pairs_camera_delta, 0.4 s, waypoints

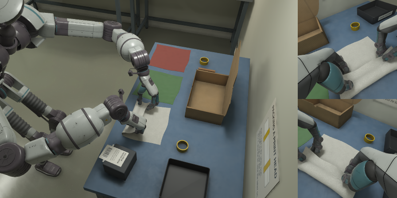R -81 144 1288, -24 40 88, 94 32 11, 0, tips 31 58 149, 30 75 156, 5 68 155. L -34 23 1392, -38 71 59, -87 -49 4, 33, tips 24 -46 153, 30 -99 155, 6 -99 155. Base. Camera 1939, 0 -68 -74

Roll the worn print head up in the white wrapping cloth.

R: grip=+15 thumb thumb_x=-2 thumb_y=-13 thumb_z=+5 index index_x=+0 index_y=+9 index_z=+0 middle middle_x=+1 middle_y=+9 middle_z=-1 | L: grip=-1 thumb thumb_x=+0 thumb_y=+0 thumb_z=+0 index index_x=+0 index_y=+0 index_z=+0 middle middle_x=+0 middle_y=+0 middle_z=+0 | base forward=+0 left=+0 turn_left=+0.0
